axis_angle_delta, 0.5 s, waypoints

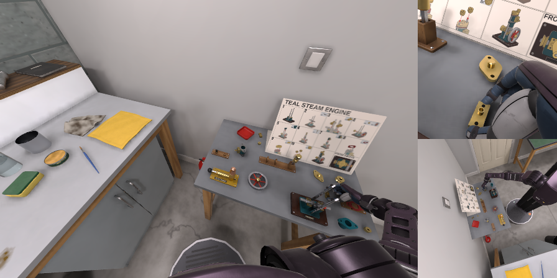R 264 -589 12, 22 44 -87, 90 -43 1, 16, tips 14 18 104, 14 57 105, 5 36 60, -8 34 54, -18 33 48. Base. Camera 126 -17 651, 66 -11 -75, -17 -99 0

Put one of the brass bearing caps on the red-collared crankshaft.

position: 0.0 0.1 2.9; rotation: -0.38 -0.92 -0.12 0.1; gripper: 0.2; thumb: 0.0 0.9 -0.1; index: 0.0 -0.8 -0.1; middle: 0.0 0.0 -0.4; ring: 0.0 0.0 -0.3; little: 0.0 0.0 -0.3
base: 0.0 0.0 0.0
